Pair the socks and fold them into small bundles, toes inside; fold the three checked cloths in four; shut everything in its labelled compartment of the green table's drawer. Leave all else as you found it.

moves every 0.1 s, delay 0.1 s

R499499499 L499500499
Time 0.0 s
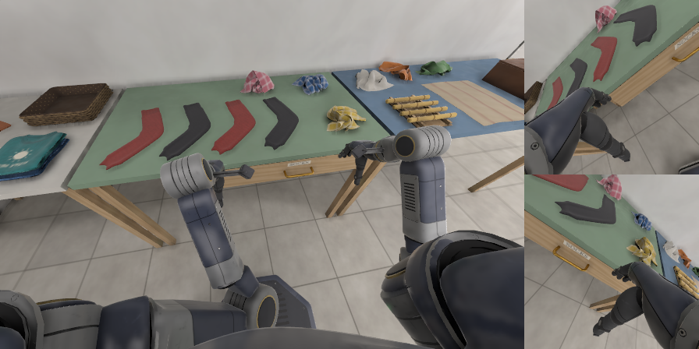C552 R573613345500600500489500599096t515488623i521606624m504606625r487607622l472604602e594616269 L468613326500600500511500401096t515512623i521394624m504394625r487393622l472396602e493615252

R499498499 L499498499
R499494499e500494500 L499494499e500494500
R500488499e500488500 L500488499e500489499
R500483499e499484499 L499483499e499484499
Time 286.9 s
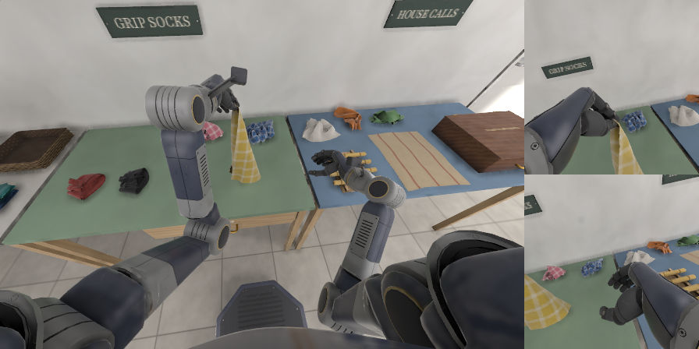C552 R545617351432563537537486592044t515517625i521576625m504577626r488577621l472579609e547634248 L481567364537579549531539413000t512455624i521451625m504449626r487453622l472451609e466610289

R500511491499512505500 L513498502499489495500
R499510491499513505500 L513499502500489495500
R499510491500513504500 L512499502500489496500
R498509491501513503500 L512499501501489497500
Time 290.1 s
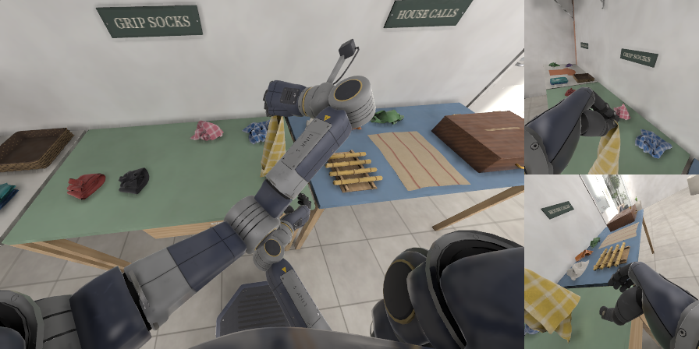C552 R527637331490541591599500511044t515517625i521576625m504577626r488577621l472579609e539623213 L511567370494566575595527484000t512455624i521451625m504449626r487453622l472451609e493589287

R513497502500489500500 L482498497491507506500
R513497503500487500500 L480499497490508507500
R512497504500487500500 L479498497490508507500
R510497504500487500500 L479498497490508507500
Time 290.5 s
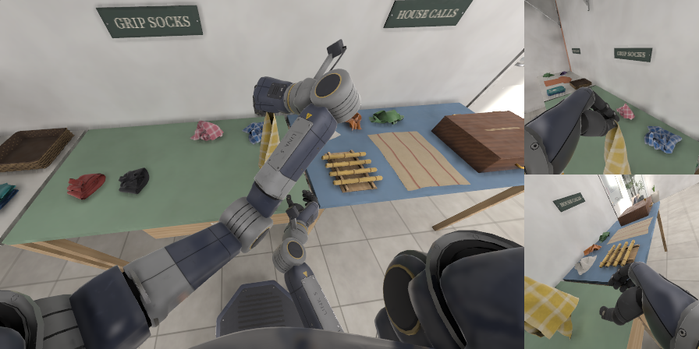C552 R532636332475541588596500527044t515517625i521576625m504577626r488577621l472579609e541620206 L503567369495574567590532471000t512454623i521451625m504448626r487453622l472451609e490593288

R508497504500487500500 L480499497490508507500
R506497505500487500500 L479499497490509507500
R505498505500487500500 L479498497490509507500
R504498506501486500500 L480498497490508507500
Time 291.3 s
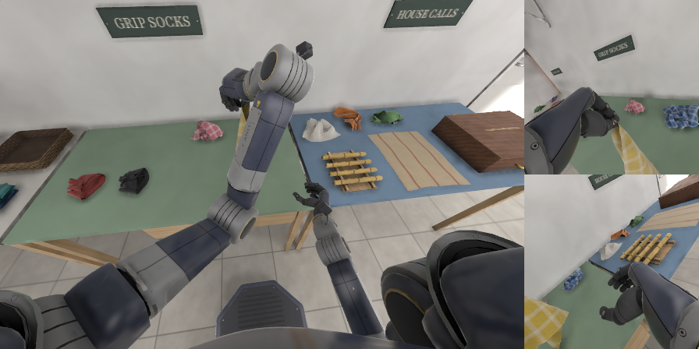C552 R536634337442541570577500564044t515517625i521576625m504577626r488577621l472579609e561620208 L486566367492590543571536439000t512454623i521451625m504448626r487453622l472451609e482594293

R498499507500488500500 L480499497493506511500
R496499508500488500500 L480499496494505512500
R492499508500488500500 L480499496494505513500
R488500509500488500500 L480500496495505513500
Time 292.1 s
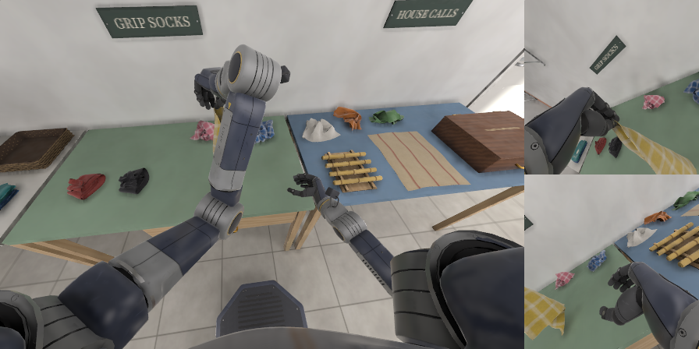C552 R528635344419541542546501589044t515517625i521576625m504577626r488577621l472579609e595615231 L468566364465589528544543421000t512454623i521450625m504448626r487453622l472451609e473598296

R472500510500488500500 L480500496495505513500
R470500511500488500500 L480500496495505513500
R469500511500488500500 L480501496496505513500
R471500510500489500500 L482500496496504512500
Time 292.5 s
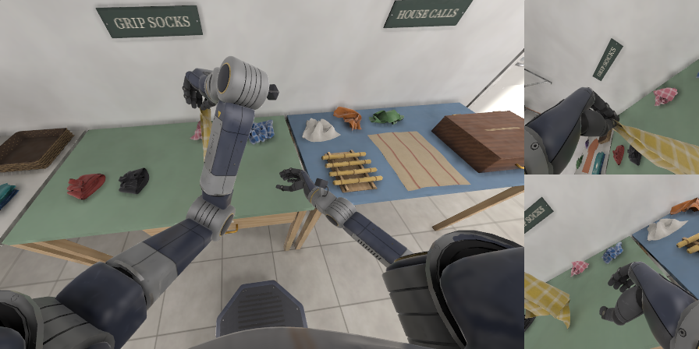C552 R516635349412541526528501596044t515517625i521576625m504577626r488577621l472579609e602612250 L459566363449582525529544415000t512454623i521451625m504448626r487453622l472451609e467601296

R473501509500490500500 L484499496496503510500
R478501508501493500500e491503524 L487500496497503508500
R484500505501496499500e479522500 L490500497498502506500
R487499502500496500500e473529489 L493499497498501505500
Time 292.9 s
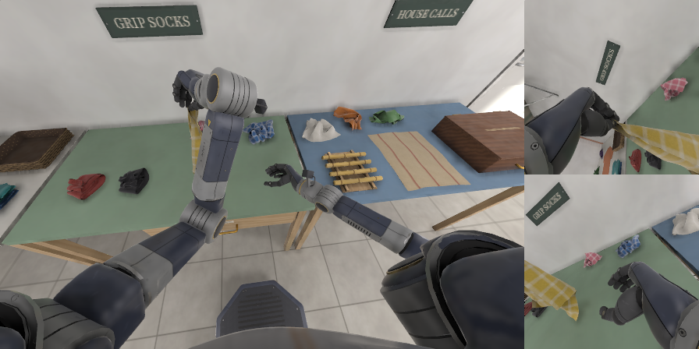C552 R505636353409541512514501599044t515517625i521576625m504577626r488577621l472579609e603608267 L452567362438575524517543411000t512454623i521451625m504448626r487453622l472451609e462604295

R489499501500496500500e471527489 L494499497499501504500
R492499500501497500500e480518493 L496500498
hold
hold
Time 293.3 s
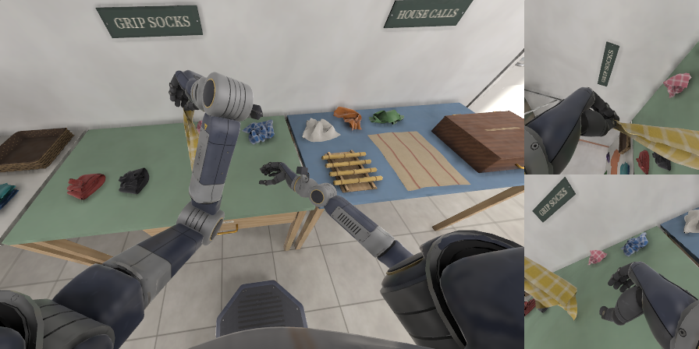C552 R500635355409541507508500600044t515517625i521576625m504577626r488577621l472579609e593619263 L450566361434571524514542410000t512454623i521451625m504448626r487453622l472451609e461605295

hold
hold
hold
hold
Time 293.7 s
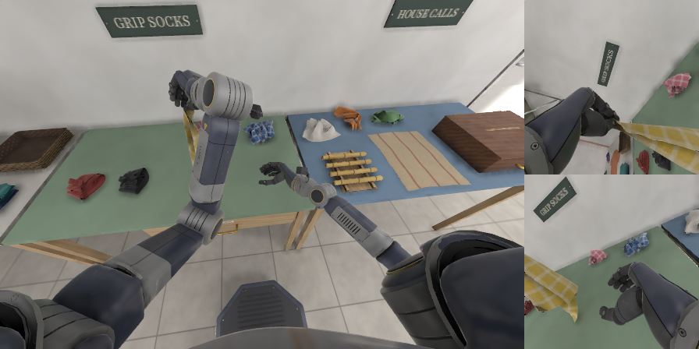C552 R500635355409541507508500600044t515517625i521576625m504577626r488577621l472579609e592619262 L450566361434571524514542410000t512454623i521451625m504448626r487453622l472451609e461605295

hold
hold
hold
hold
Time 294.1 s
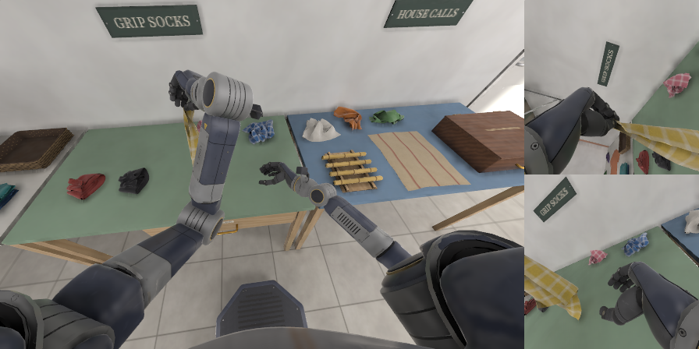C552 R500635355409541508508500600044t515517625i521576625m504577626r488577621l472579609e592619262 L450566361434571524514542410000t512454623i521451625m504448626r487453622l472451609e461605295

hold
hold
hold
hold
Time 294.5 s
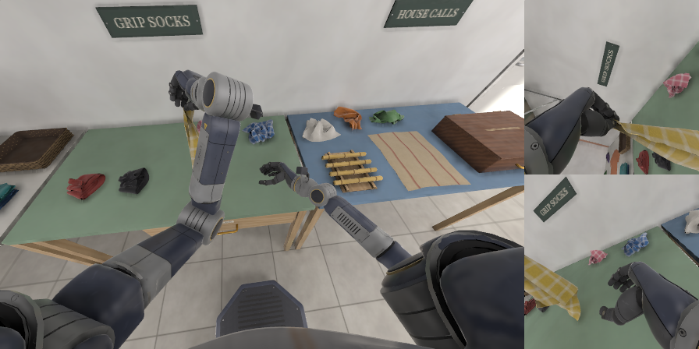C552 R500635355409541508508500600044t515517625i521576625m504577626r488577621l472579609e592619262 L450566361434571524514542411000t512454623i521451625m504448626r487453622l472451609e461605295

hold
hold
hold
hold
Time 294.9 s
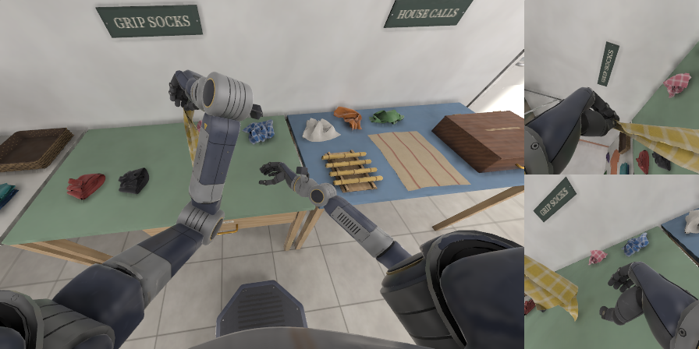C552 R500635355409541508508500600044t515517625i521576625m504577626r488577621l472579609e592619262 L450566361434571524514542410000t512454623i521451625m504448626r487453622l472451609e461605295

hold
hold
hold
hold
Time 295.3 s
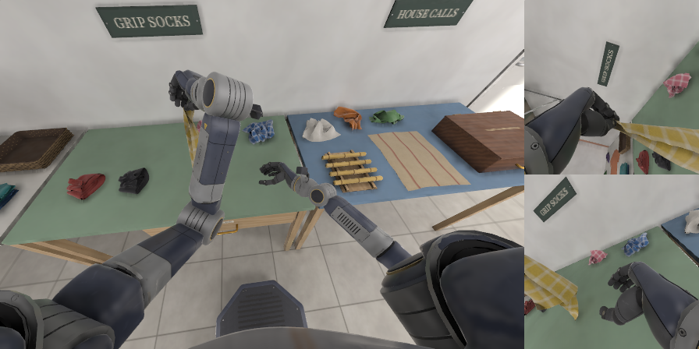C552 R500635355409541508508500600044t515517625i521576625m504577626r488577621l472579609e592619262 L450566361434571524514542410000t512454623i521451625m504448626r487453622l472451609e461605295

hold
hold
hold
hold
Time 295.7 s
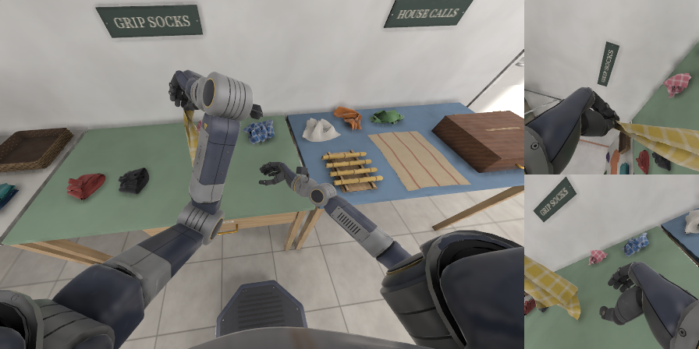C552 R500635355409541508508500600044t515517625i521576625m504577626r488577621l472579609e592619262 L450566361434571524514542410000t512454623i521451625m504448626r487453622l472451609e461605295

hold
hold
hold
hold
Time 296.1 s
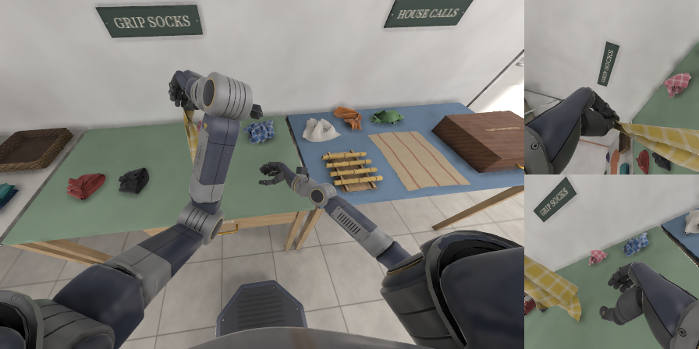C552 R500635355409541508508500600044t515517625i521576625m504577626r488577621l472579609e592619262 L450566361434571524514542410000t512454623i521451625m504448626r487453622l472451609e461605295

hold
hold
hold
hold
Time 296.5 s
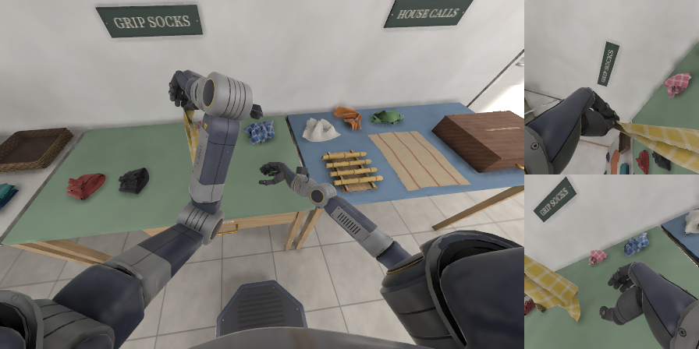C552 R500635355409541508508500600044t515517625i521576625m504577626r488577621l472579609e592619262 L450566361434571524514542410000t512454623i521451625m504448626r487453622l472451609e461605295

hold
hold
hold
hold
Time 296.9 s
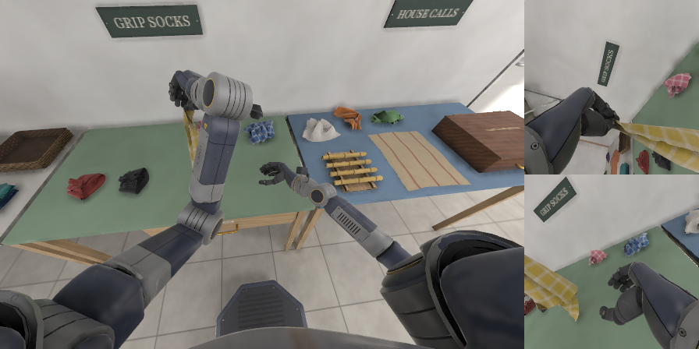C552 R500635355409541508508500600044t515517625i521576625m504577626r488577621l472579609e592619262 L450566361434571524514542410000t512454623i521451625m504448626r487453622l472451609e461605295

hold
hold
hold
hold
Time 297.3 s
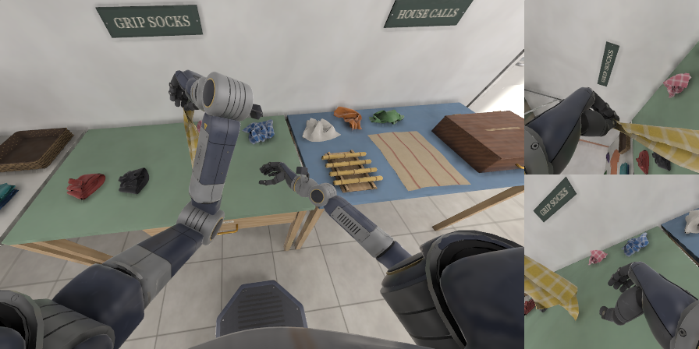C552 R500635355409541508508500600044t515517625i521576625m504577626r488577621l472579609e592619262 L450566361434571524514542410000t512454623i521451625m504448626r487453622l472451609e461605295

hold
hold
hold
hold
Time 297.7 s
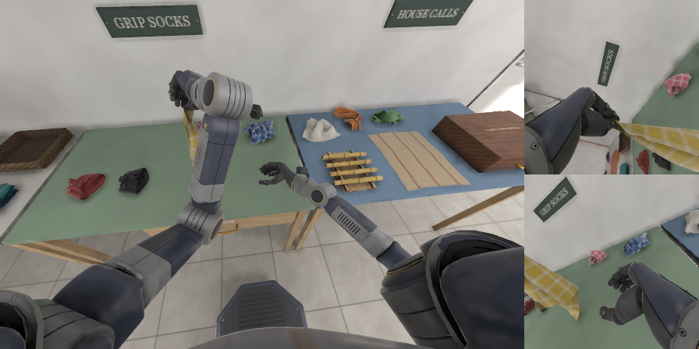C552 R500635355409541508508500600044t515517625i521576625m504577626r488577621l472579609e592619262 L450566361434571524514542410000t512454623i521451625m504448626r487453622l472451609e461605295

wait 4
R503500494500503500500 L502499499500499500500
R508500489500507500500 L506499500500497500500
R512499485500510500500 L510499500500495499500
R514498483500513500500 L512499501500494499500
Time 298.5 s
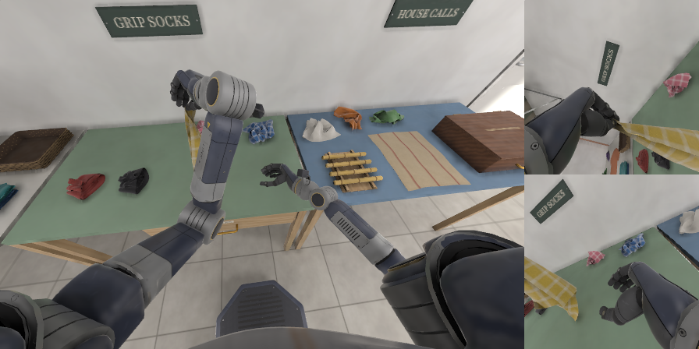C552 R502636352409541512513500599044t515517625i521576625m504577626r488577621l472579609e589622255 L451566361434571522516542411000t512454623i521450625m504448626r487453622l472451609e462604295

R514497483500514500500e476509457 L514499501501494499500
R513497483500514499500e483503463 L515500502501494499500
R512498483499515499500e484500466 L515499502500493499500
R510499484499515500500e482499468 L514499501500493499500e517489501
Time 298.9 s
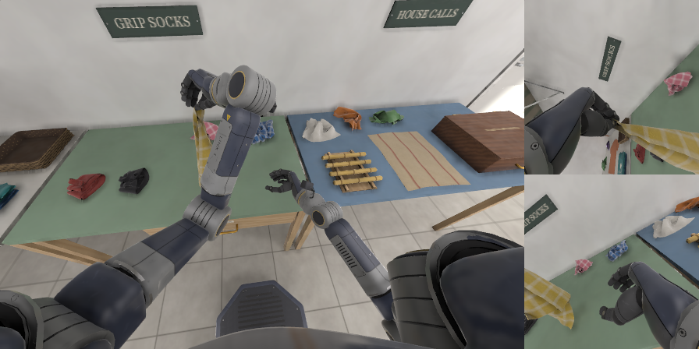C552 R509635347414541531534500594044t515517625i521576625m504577626r488577621l472579609e579627237 L457566363433572517525543413000t512454623i521450625m504448626r487453622l472451609e466601297

R506499485500514500500e478499470 L514499502501493499500e521490497
R504499486500514500500e475499473 L515500501501493499500e522490496
R502499488500515500500e474499477 L514499501501493498500e522489496
R500500490500515500500 L514499502501494498500e521488496
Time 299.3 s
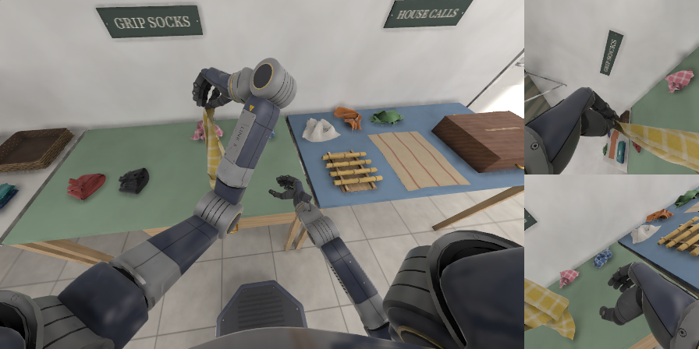C552 R513634341423541550554501584044t515517625i521576625m504577626r488577621l472579609e569626223 L464567363433573509535543417000t512454623i521450625m504448626r487453622l472451609e474596296

R498500492500514500500 L515499502501494499500e520487496
R496500493500514500500 L515499501501494499500
R496500493500515500500 L515500501501494499500
R496499494500515499500 L514499501501493498500e513484499
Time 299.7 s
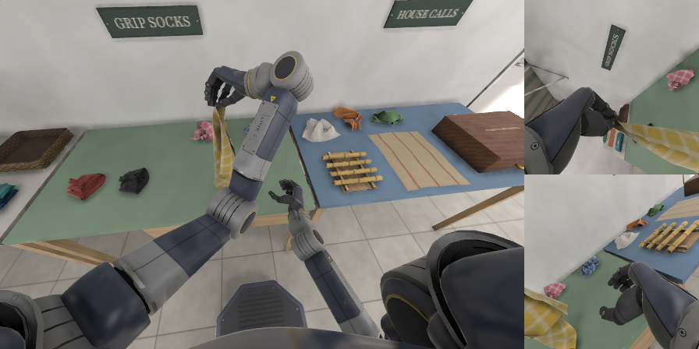C552 R513634339436541566572501569044t515517625i521576625m504577626r488577621l472579609e559626217 L471566364434575504544543421000t512454623i521450626m504448626r487453622l472451609e483591295

R495499494500515499500 L514499501501493498500e517482497
R494499495500515500500 L515499501501494498500e513482498
R492500495501515500500 L515499501501494499500e509480501
R491500496501515500500 L514499502501494499500
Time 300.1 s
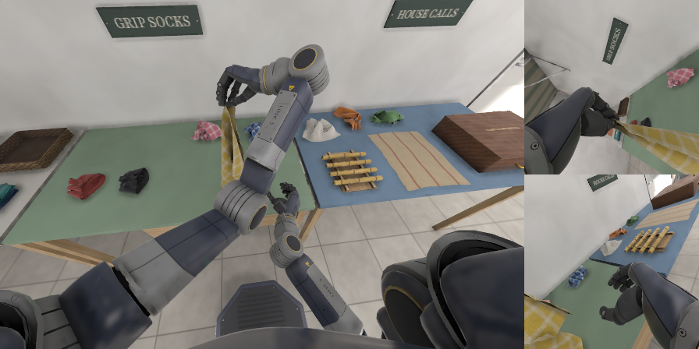C552 R512634337454541578586500551044t515517625i521576625m504577626r488577621l472579609e557628221 L478566365436577498552542426000t512454623i521450626m504448626r487453622l472451609e489583294

R490499496500514500500 L514500502501494498500
R489499497499513500500 L513499501501495498500
R489500498499511500500 L511499500501496498500
R492500498500508500500 L508499500501496499500
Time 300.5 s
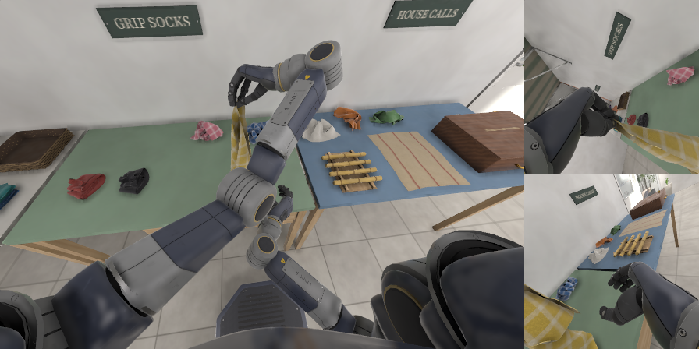C552 R509634336472541587595500531044t515517625i521576625m504577626r488577621l472579609e555633236 L484567366437578494560542432000t512454623i521450626m504448626r487453622l472451609e492574295

R496500498500504500500
R498500499 L500499498
hold
hold
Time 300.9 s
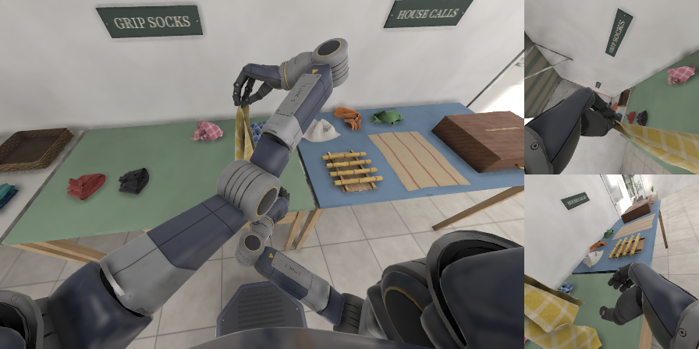C552 R507634336479540589597501523044t515517625i521576625m504577626r488577621l472579609e554634245 L487567366438578492562542434000t512454623i521450626m504448626r487453622l472451609e493569295

hold
hold
hold
hold
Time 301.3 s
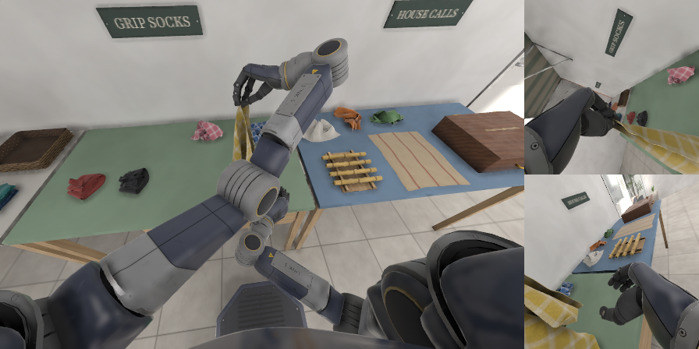C552 R507634336478541589597501523044t515517625i521576625m504577626r488577621l472579609e554634245 L487567366438578492562542434000t512454623i521450626m504448626r487453622l472451609e493569295

hold
hold
hold
hold
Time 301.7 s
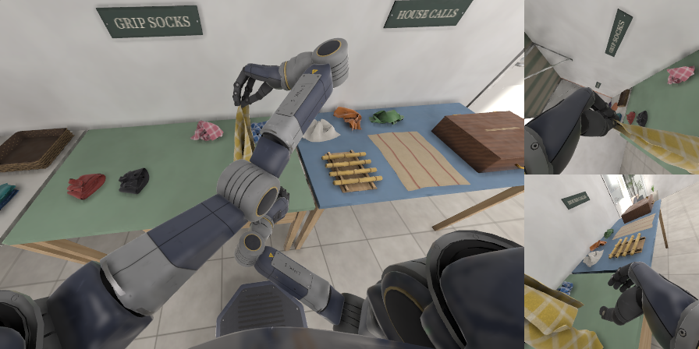C552 R507634336478541589597501523044t515517625i521576625m504577626r488577621l472579609e554634245 L487567366438578492562542434000t512454623i521450626m504448626r487453622l472451609e493569295

hold
hold
hold
hold
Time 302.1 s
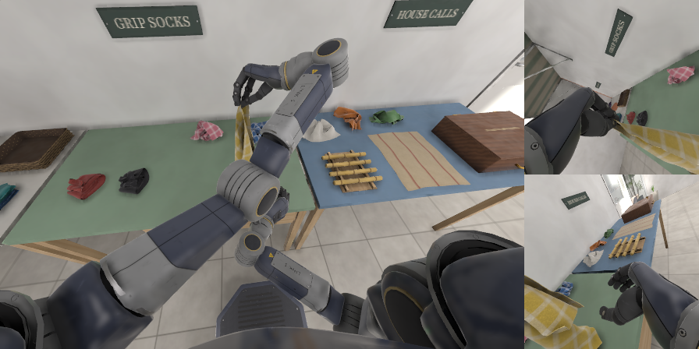C552 R507634336478541589597501523044t515517625i521576625m504577626r488577621l472579609e554634245 L487567366438578492562542434000t512454623i521450626m504448626r487453622l472451609e493569295

hold
hold
hold
hold
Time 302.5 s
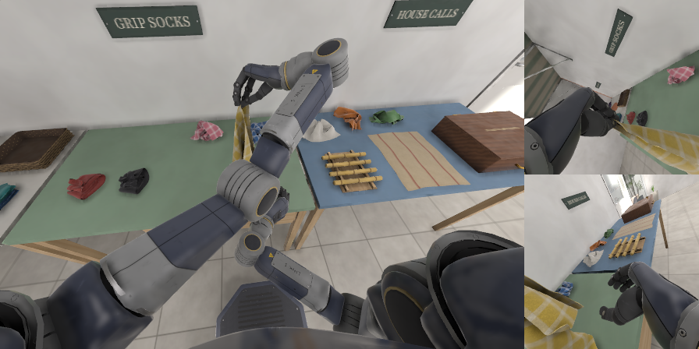C552 R507634336478541589597501523044t515517625i521576625m504577626r488577621l472579609e554634245 L487567366438578492562542434000t512454623i521450626m504448626r487453622l472451609e493569295

hold
hold
hold
hold
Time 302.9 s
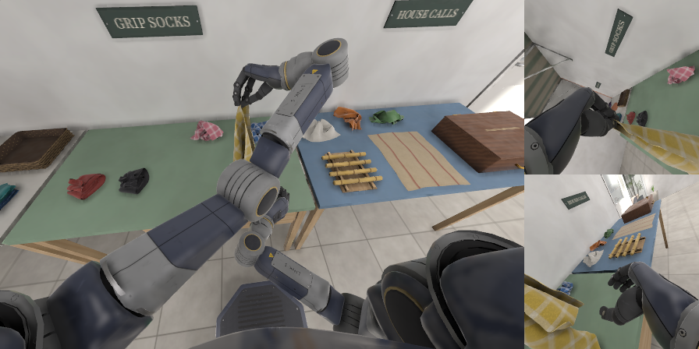C552 R507634336478541589597501523044t515517625i521576625m504577626r488577621l472579609e554634245 L487567366438578492562542434000t512454623i521450626m504448626r487453622l472451609e493569295

hold
hold
hold
hold
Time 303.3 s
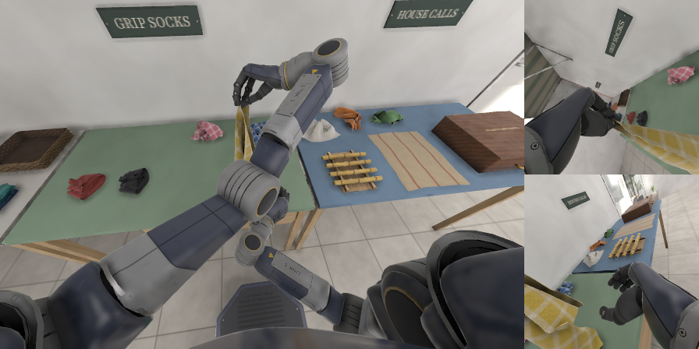C552 R507634336478541589597501523044t515517625i521576625m504577626r488577621l472579609e554634245 L487567366438578492562542434000t512454623i521450626m504448626r487453622l472451609e493569295

hold
hold
hold
hold
